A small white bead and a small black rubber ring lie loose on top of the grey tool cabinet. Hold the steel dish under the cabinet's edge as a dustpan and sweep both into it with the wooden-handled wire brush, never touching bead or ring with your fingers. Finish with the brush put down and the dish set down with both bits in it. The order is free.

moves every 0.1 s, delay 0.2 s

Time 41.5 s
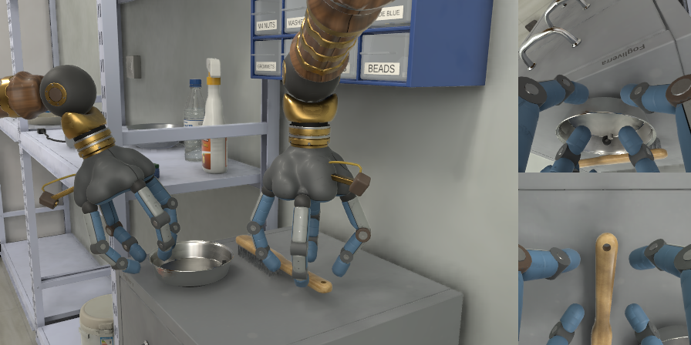C512 R517572436500600500402500521077t500452678i549500679m500548679r452500679e512461339 L454574452542591499432532567054t500537679i537500679m500464679r463500679e321510463

R494472495 L486477499e491493507
R493473495 L486478499
R495480496 L488484499
R496489497 L493490498
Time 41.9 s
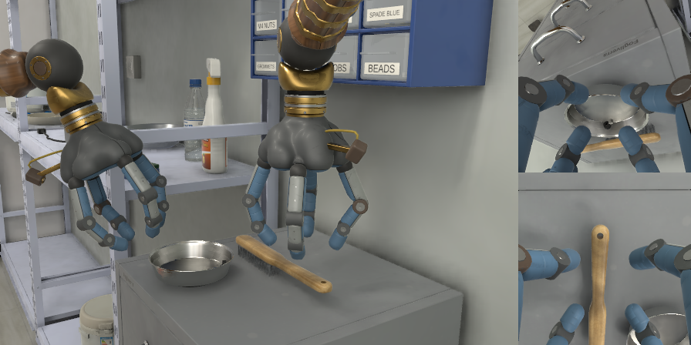C512 R515561435501600500402501521077t500452678i549500679m500548679r452500679e515455336 L450564451542591499432532567054t500537679i537500679m500464679r463500679e317507466

hold
hold
hold
hold
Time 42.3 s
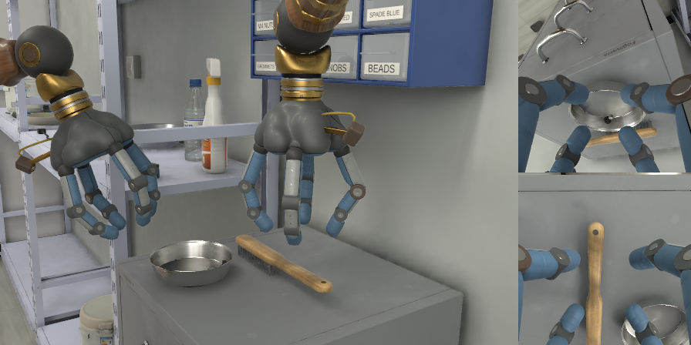C512 R514555433500600500402500521077t500452678i549500679m500548679r452500679e516452334 L447559451542591499432532567054t500537679i537500679m500464679r463500679e315506467

R499498499 L499499499
hold
hold
hold
hold
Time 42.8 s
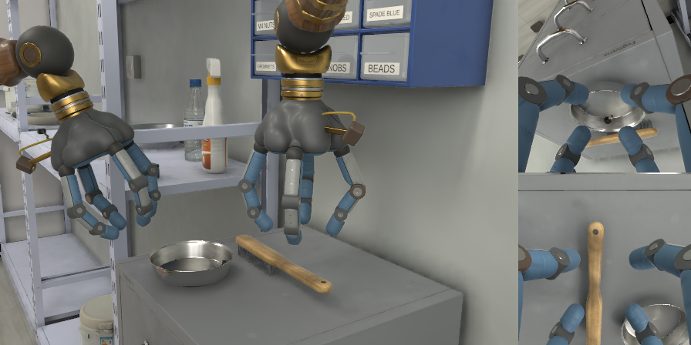C512 R514555434500600500402500521077t500452678i549500679m500548679r452500679e516452334 L447559451541591499432532567054t500537679i537500679m500464679r463500679e315506467

hold
hold
hold
hold
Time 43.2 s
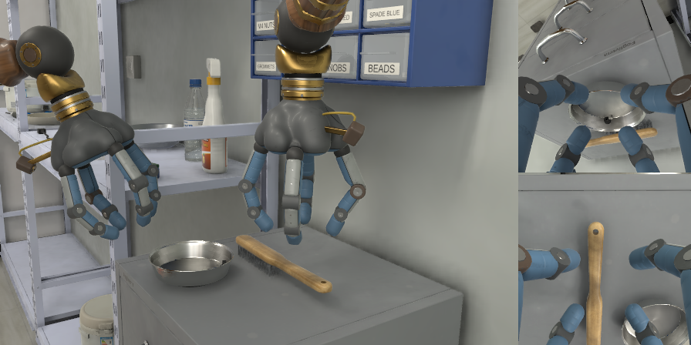C512 R514555434500600500402500521077t500452678i549500679m500548679r452500679e516452334 L447559451541591499432532567054t500537679i537500679m500464679r463500679e315506467

hold
hold
hold
hold
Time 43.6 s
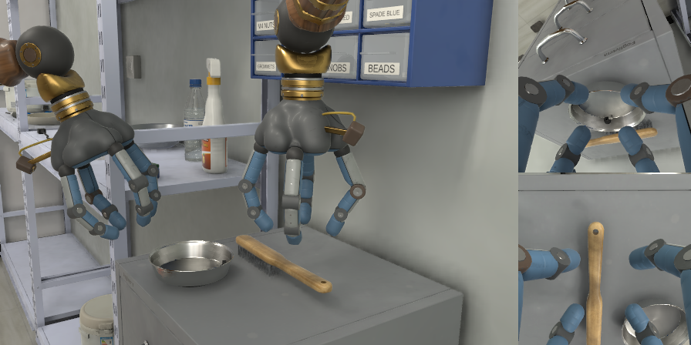C512 R514555434500600500402500521077t500452678i549500679m500548679r452500679e516452334 L447559451541591499432532567054t500537679i537500679m500464679r463500679e315506467

done
